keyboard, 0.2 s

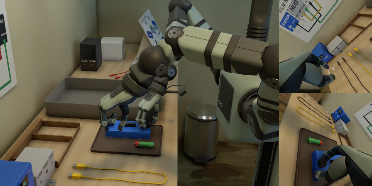R 40 582 1045, 1 100 1, -78 1 -63, 38, tips 13 14 104, 20 64 105, 6 65 105, -8 34 55. L -62 409 716, 0 100 0, 100 0 5, 11, tips 13 -23 104, 13 -56 105, 5 -37 62, -8 -34 56. Base. Camera 630, 0 40 92, 100 -1 0

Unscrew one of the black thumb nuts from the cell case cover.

R> e19
